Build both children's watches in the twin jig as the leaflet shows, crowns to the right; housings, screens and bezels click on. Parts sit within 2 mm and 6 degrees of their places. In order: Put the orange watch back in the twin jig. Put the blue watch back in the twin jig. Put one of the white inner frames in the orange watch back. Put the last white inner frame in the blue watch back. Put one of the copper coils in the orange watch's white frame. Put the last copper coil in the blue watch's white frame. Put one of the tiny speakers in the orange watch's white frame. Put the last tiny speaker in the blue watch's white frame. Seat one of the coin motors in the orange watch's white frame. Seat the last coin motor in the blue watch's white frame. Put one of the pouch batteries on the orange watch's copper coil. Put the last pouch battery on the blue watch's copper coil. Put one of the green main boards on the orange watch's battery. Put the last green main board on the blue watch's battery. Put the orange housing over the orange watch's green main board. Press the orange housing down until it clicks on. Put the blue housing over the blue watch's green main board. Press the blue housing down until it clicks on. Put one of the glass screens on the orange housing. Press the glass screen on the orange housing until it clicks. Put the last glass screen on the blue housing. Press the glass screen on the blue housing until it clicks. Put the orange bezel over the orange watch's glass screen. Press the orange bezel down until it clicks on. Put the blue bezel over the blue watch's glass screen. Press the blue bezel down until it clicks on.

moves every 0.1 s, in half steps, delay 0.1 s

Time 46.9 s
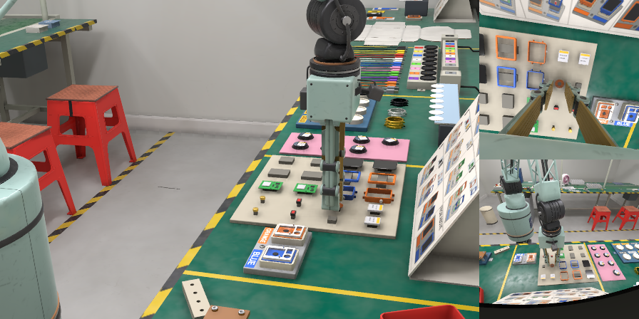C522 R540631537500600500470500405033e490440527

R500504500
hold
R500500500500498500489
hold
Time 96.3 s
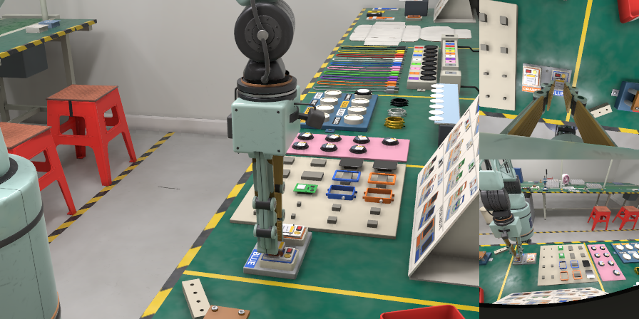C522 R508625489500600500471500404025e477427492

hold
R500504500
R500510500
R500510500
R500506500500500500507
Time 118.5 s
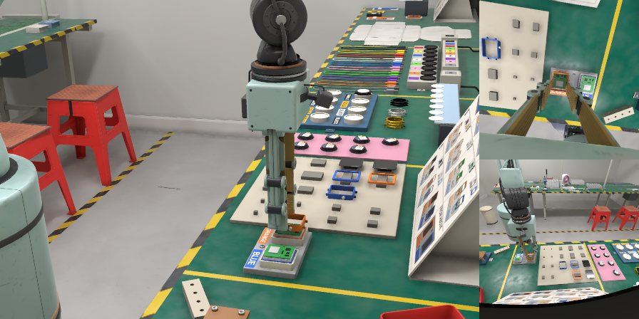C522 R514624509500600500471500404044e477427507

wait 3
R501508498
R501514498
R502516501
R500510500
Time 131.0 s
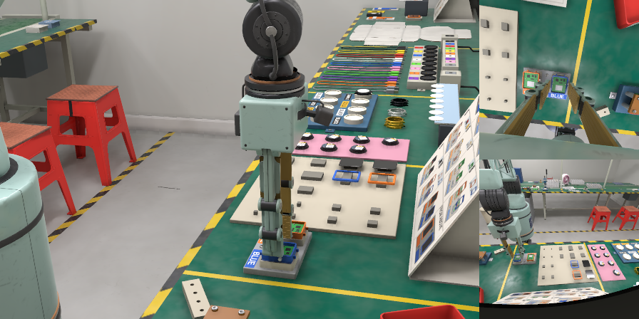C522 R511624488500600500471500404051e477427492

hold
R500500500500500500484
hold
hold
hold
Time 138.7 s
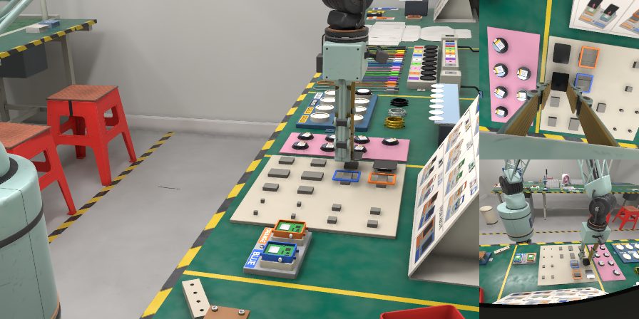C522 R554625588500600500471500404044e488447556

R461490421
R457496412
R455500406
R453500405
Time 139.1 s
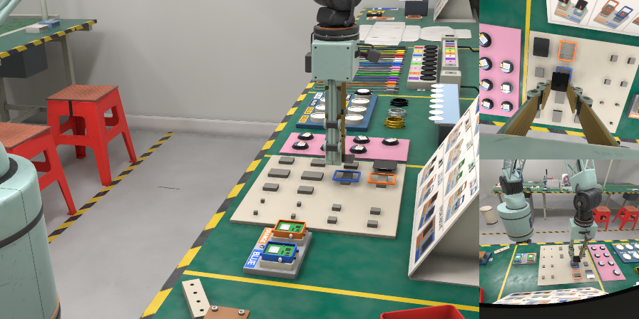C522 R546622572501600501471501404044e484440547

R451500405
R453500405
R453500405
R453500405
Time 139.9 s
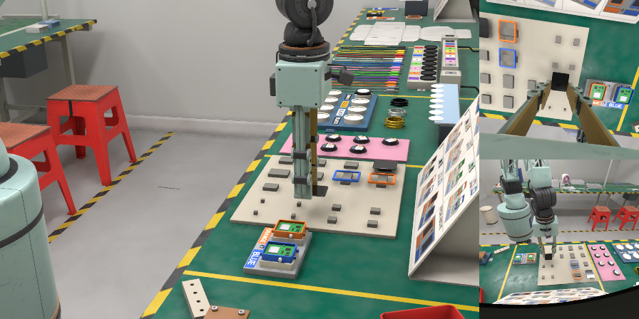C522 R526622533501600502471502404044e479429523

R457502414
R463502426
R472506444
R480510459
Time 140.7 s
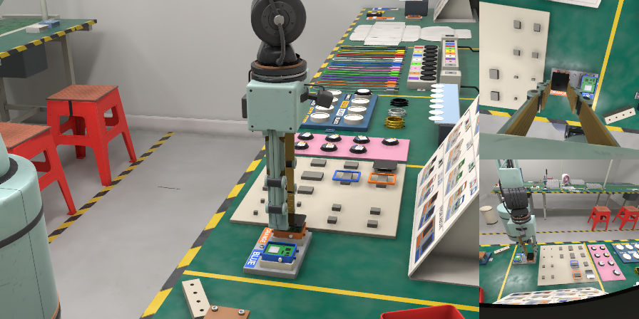C522 R514624509501600501471501404044e477427507

hold
R500500500
hold
hold
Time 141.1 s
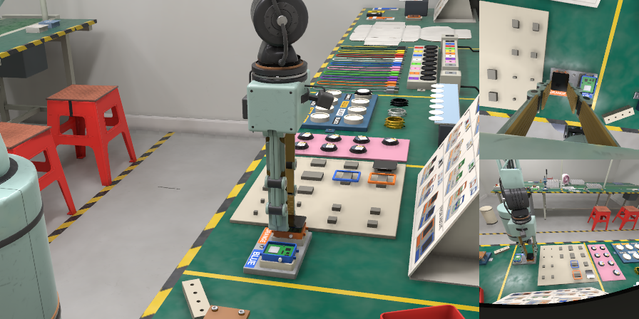C522 R514624509500600500471500404044e478427507

hold
R500504500
R500508500
R500510500
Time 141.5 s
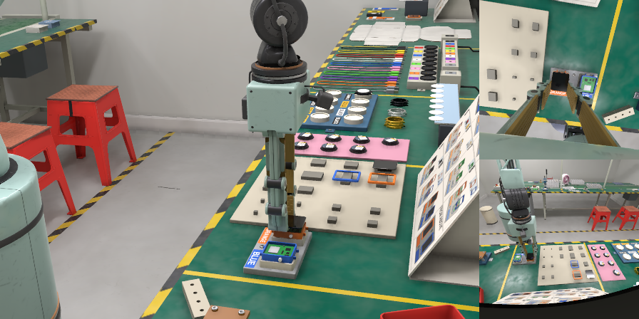C522 R514625509500600500471500404044e478427507

R500506500
R500504500
R500502500500500500507
R500502500
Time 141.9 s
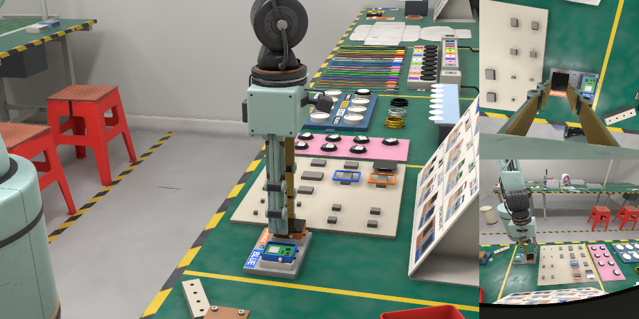C522 R514626509500600500471500404044e479428507

hold
hold
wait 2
R505492498
R511486496
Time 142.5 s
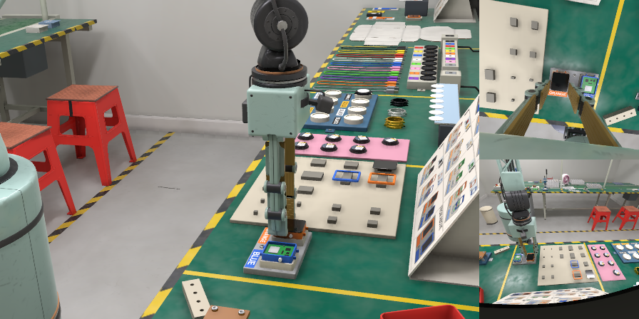C522 R514626509500600500471500404051e480429507

R513486495
R516494495
R513498495
hold
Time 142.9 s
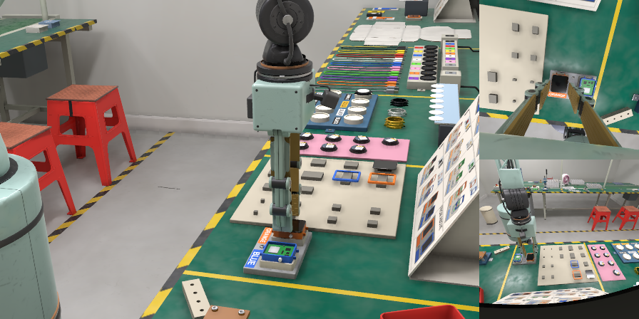C522 R516624508500600500471500404051e478428507

hold
R499500502500500500475
hold
R500500500
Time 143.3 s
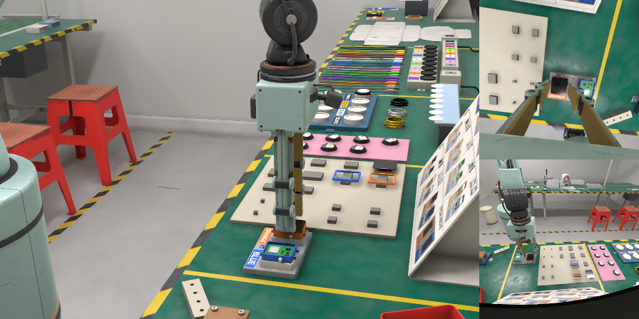C522 R517624507500600500471500404051e478428507

hold
hold
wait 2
R500504500
R500508500
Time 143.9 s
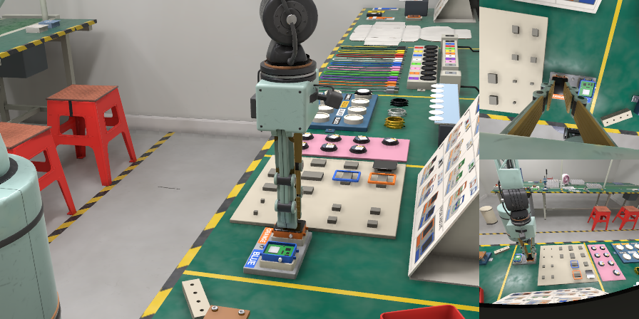C522 R517624507500600500471500404026e479428507

R500512500
R500514500
R500516500
R500522500
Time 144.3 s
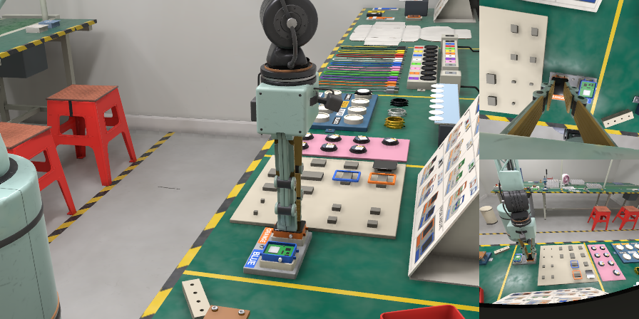C522 R517625507500600500471500404026e480429507

hold
hold
hold
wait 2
R500502500
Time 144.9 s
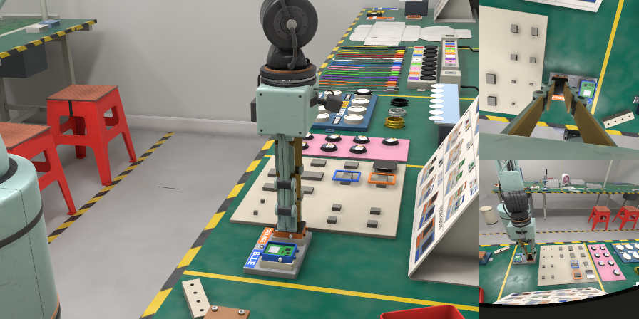C522 R517625507500600500471500404026e480429507

R501486503500500500527
R506480510
R516482521
R529492541
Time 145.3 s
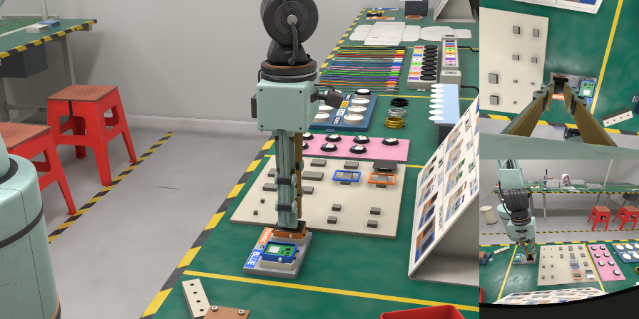C522 R518623508500600500471500404029e478428507

R542496559
R552498575
R561498584
R563500589
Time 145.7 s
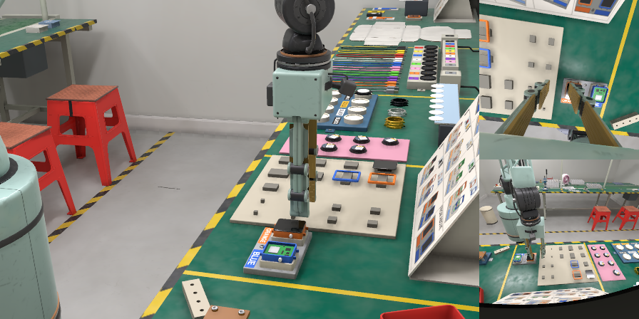C522 R526622519499600499471499404053e480429515

R565500590
R565500590
R564502592
R564502592
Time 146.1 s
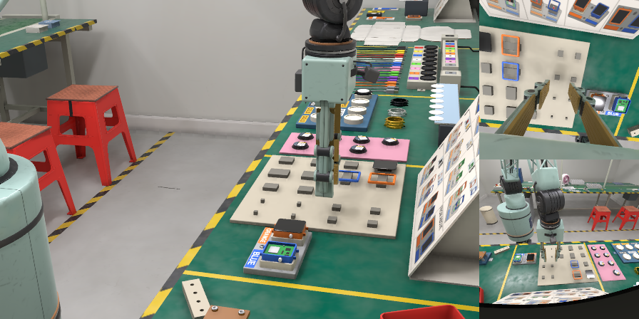C522 R539622538499600498471498404053e484434527

R565502590
R565502590
R563502589
R565504590
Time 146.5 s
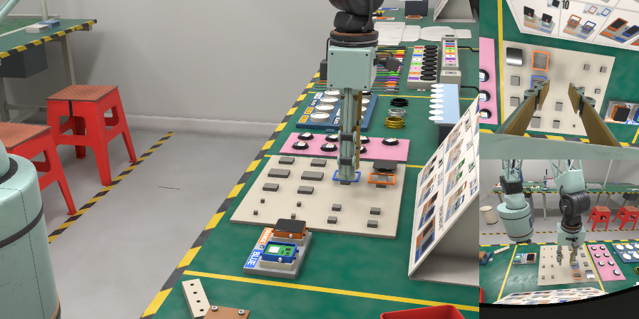C522 R553622557498600498471498404053e488441538

R564508587
R559516580
R551520569
R538522554
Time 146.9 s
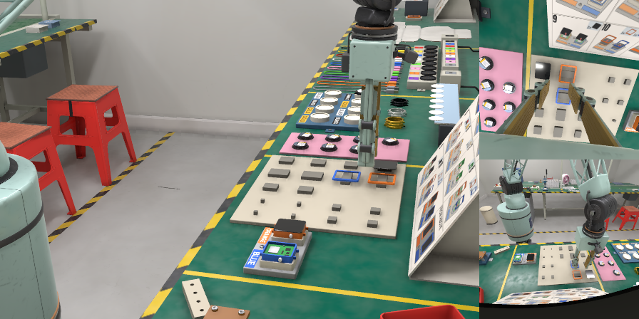C522 R566623575498600498471498404053e494450548

R528520538
R516514521
R510508512
hold
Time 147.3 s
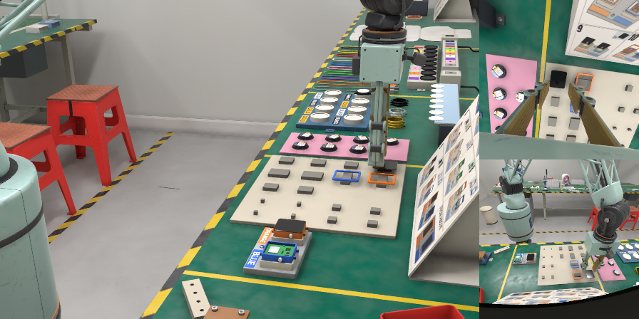C522 R572627584499600499471498404053e498457554

hold
hold
hold
hold
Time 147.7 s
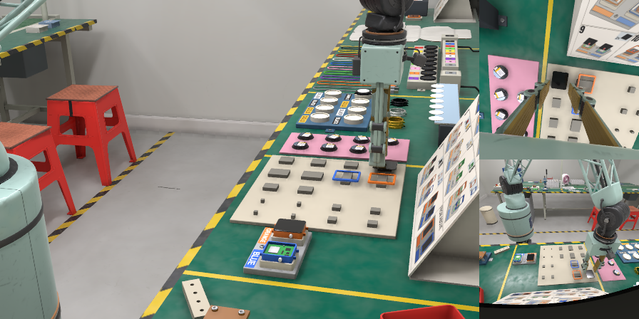C522 R572628585500600500471500404053e498457554

R500508500
R500516500
R500518500
R500512500
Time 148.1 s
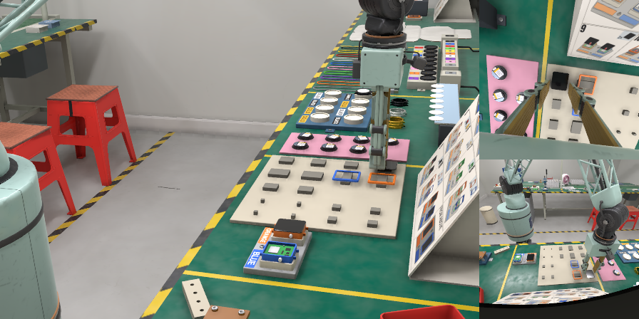C522 R572630585500600500471500404054e498458554

R500508500
hold
hold
R500500500501500498488
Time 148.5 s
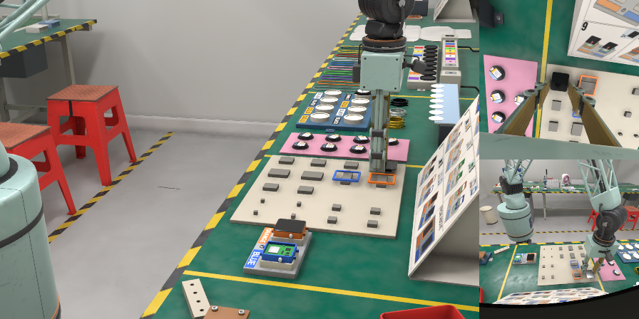C522 R572631585500600500471500404054e499459554

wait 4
R500500500500500500497
hold
hold
R500490500
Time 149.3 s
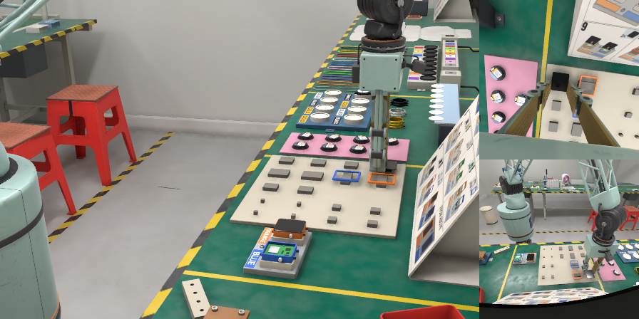C522 R572631585500600500471500404044e499459554

R499478497
R494466490
R485462477
R473466460
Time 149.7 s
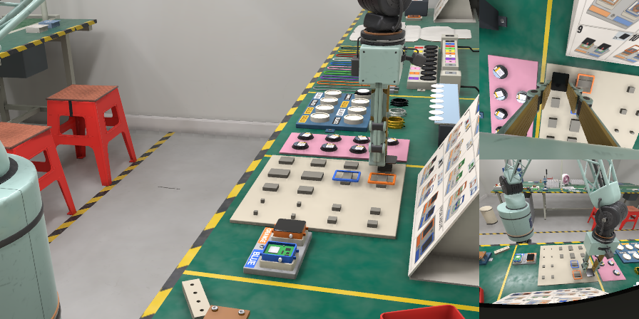C522 R572626583501600500471501404044e497456553

R461476443499500502500
R451490427
R442496414
R441498411
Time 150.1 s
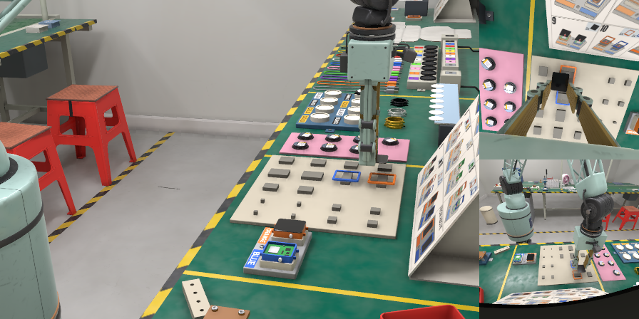C522 R563622570501600501471501404044e492448546

R440500410
R441500411
R440500410
R440500410
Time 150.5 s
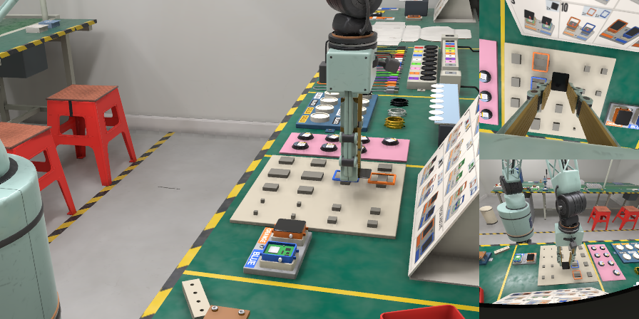C522 R550622552501600501471502404044e488439535

R440500410
R441498411
R441500411
R441500411
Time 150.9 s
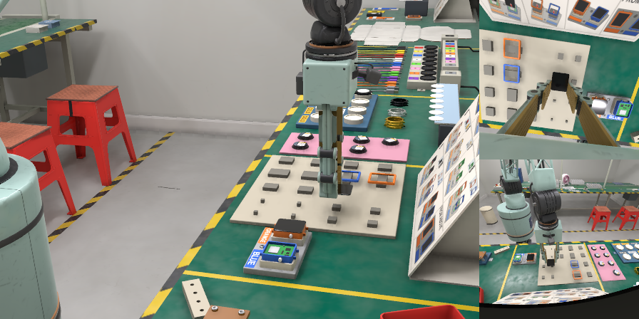C522 R538622533501600501471502404044e483433524

R440500410
R439500412
R440500410
R441502411
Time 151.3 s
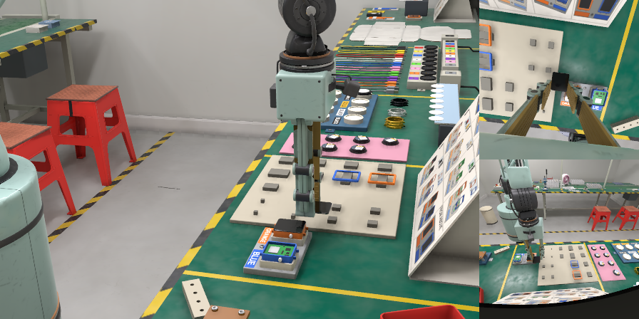C522 R525622514501600501471502404044e479429512

R443500412
R448500421
R452502430
R464508447
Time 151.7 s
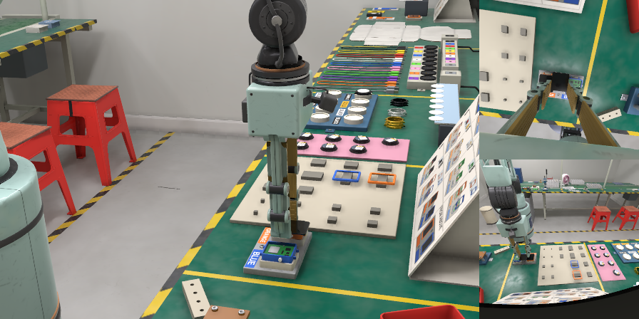C522 R513622497501600502471502404044e476426499

R475510461
R486510478
R493506488
hold
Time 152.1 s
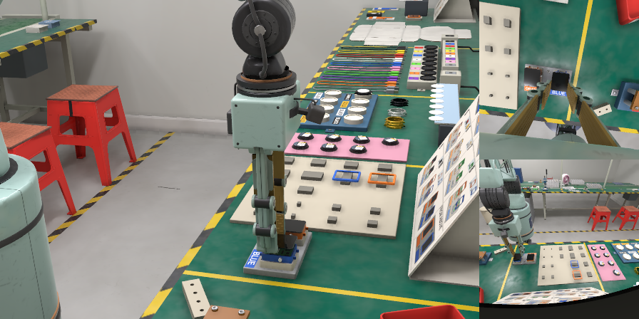C522 R508624489501600501471501404044e475426492

hold
hold
hold
hold
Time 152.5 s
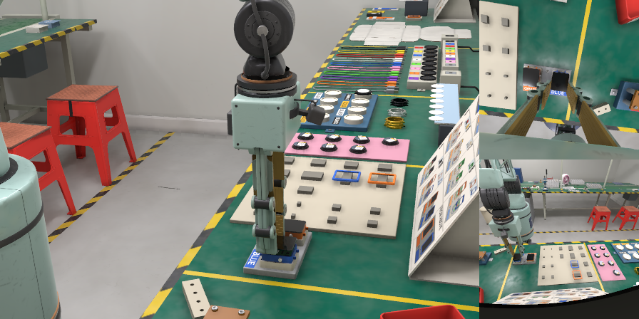C522 R508624489500600500471500404044e476426493

hold
hold
R500506500
R500510500
R500510500
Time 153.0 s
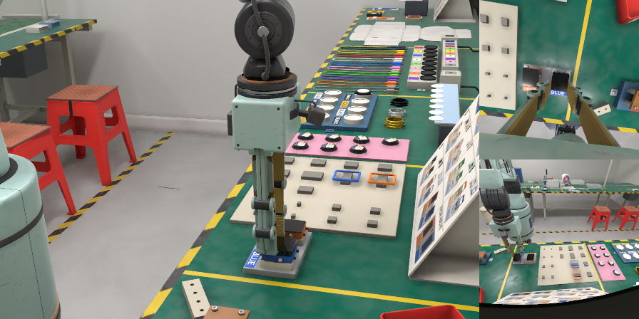C522 R508625489500600500471500404044e476426493

R500506500
R500504500
R500504500500500500507
hold
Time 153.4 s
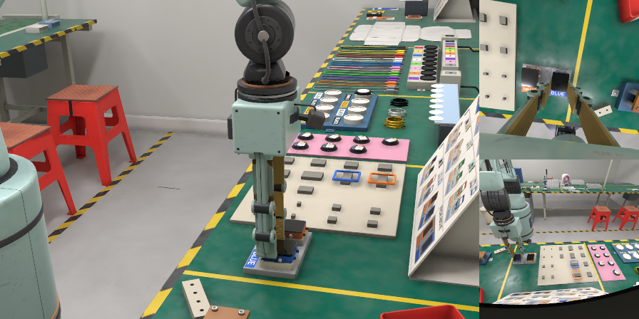C522 R508626489500600500471500404044e477427492

hold
hold
hold
hold
R505490498
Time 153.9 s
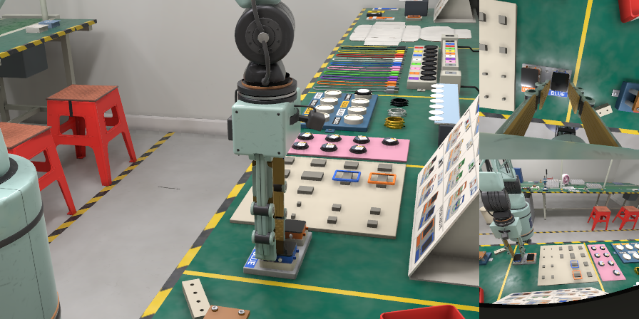C522 R508626489500600500471500404051e478428492

R511484496
R515486496
R516494495
R511498496
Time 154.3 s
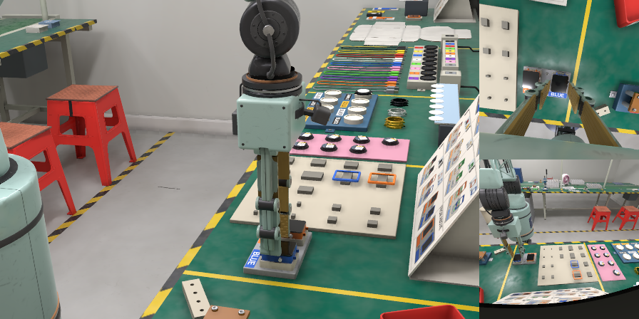C522 R510624488500600500471500404051e476426492

hold
hold
R500502500501500498475
hold
R501500498500500500500
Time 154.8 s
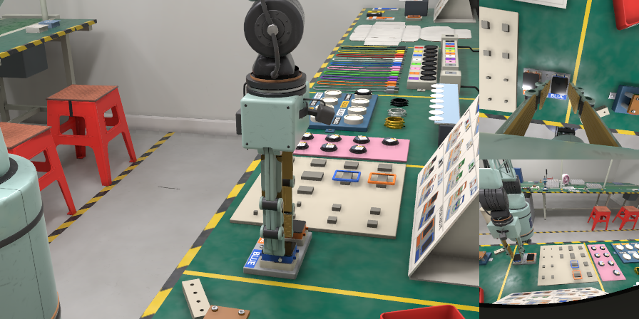C522 R511624488500600500471500404049e476426492

hold
R500500500
R500504500
R500508500
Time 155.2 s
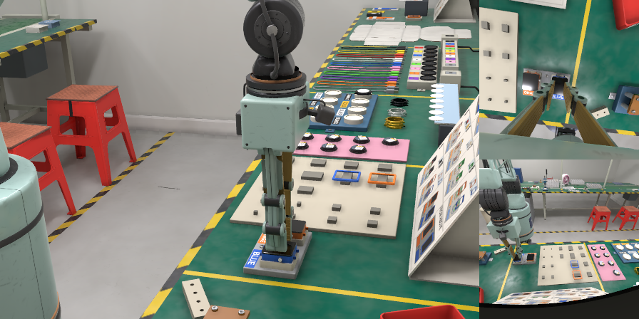C522 R511624488500600500471500404026e476427492

R500512500
R500514500
R500516500
R500522500
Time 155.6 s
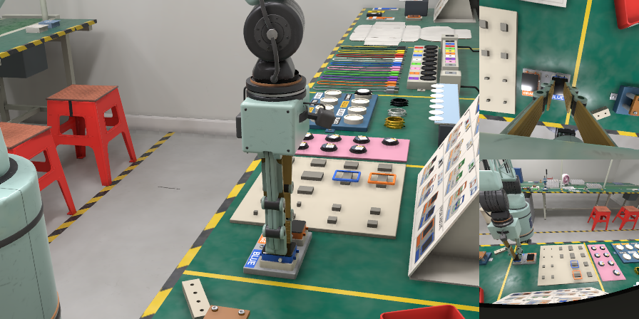C522 R511625488500600500471500404026e478428492

hold
hold
hold
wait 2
R500502500
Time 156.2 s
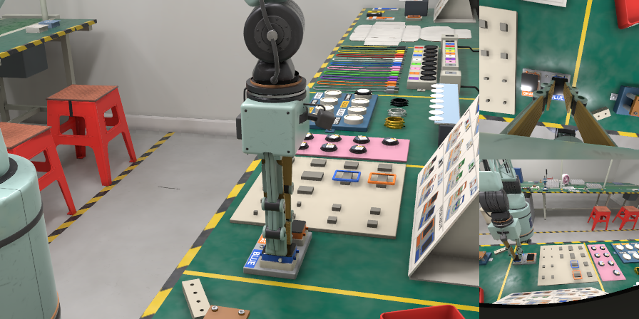C522 R511625488500600500471500404026e478428492

R501486503500500500532
R505480512
R515482523
R528492543
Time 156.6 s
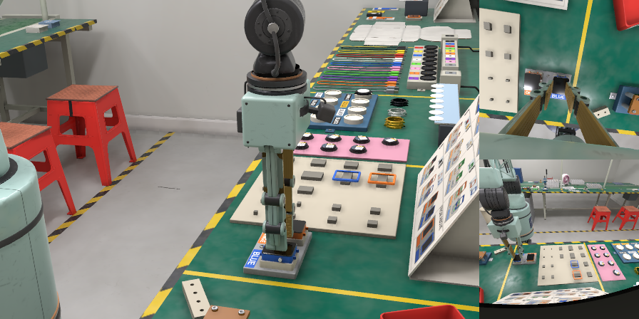C522 R512623489500600500471500404042e476426493

R540496560
R549498578
R558500586
R561500593
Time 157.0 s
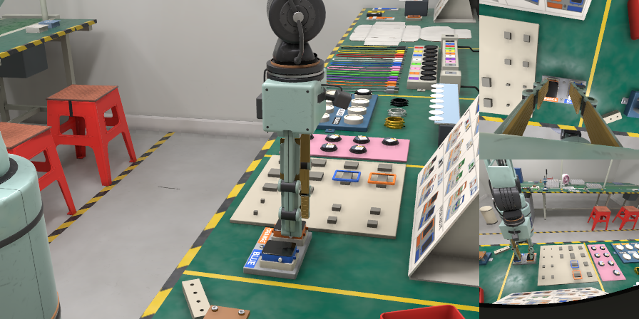C522 R521622503499600499471499404059e478427502

R561500593
R561500593
R561500593
R561500594
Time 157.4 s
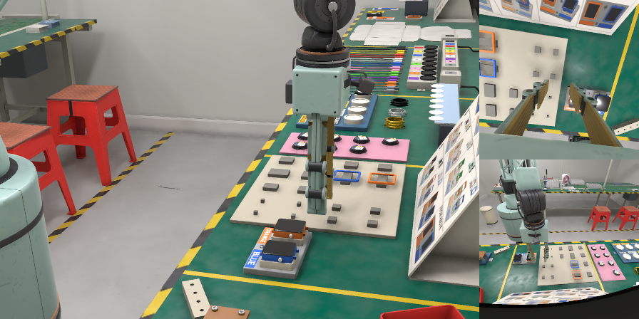C522 R534622522499600499471498404059e482431515

R561500594
R561502593
R561502593
R561504593
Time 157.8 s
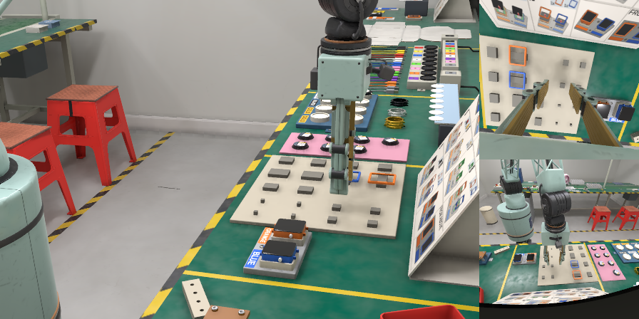C522 R546622541499600499471498404059e486436527

R561506593
R555514583
R549520573
R537522556
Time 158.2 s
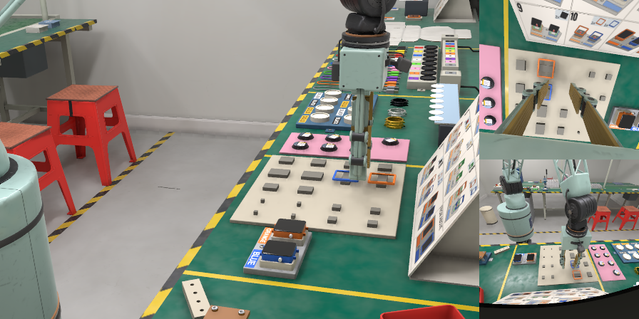C522 R558624559499600499471498404059e491444538

R527518540
R516514521
R510506512
R504502504
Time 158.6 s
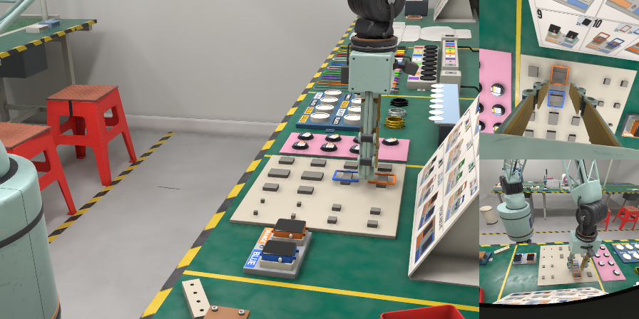C522 R563627567499600499471499404059e495450544

hold
hold
hold
hold
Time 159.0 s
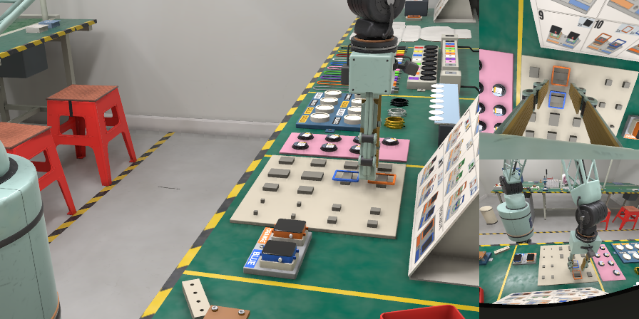C522 R564627567500600500471500404059e495450544

R500510500
R498518499
R498518499
R500512500
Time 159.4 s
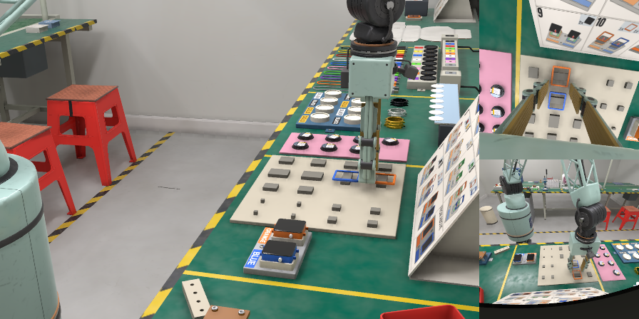C522 R564630567500600500471500404059e496451544

R500506500
R500504500
R500500500
R502500501500500500487
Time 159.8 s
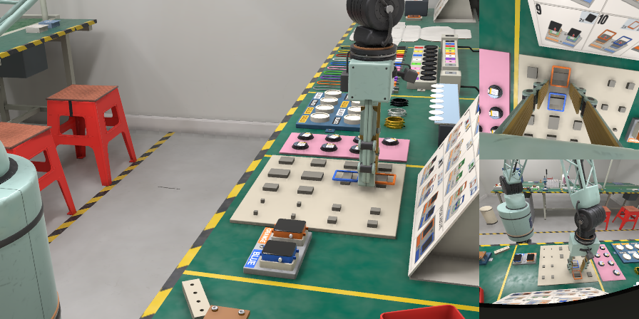C522 R563631567500600500471500404059e497452544

hold
R500500500
hold
hold
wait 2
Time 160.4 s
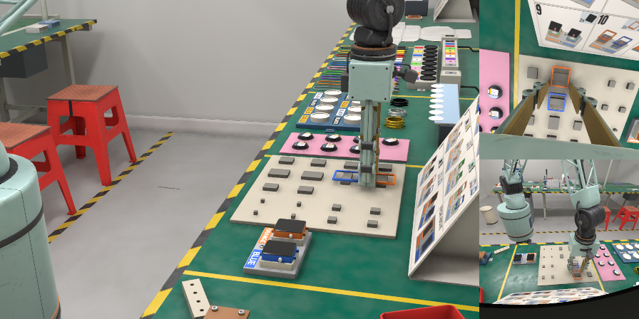C522 R564631567500600500471500404058e497452544

hold
hold
R500500500500500500496
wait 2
R500490500
R498478499
R491464491
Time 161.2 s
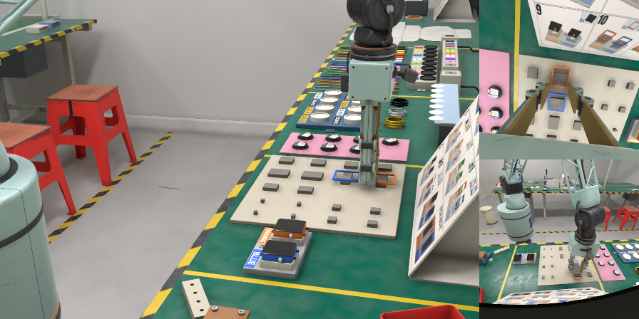C522 R564631567500600500471500404049e496452544

R483462480
R468466464
R455476451
R442488436
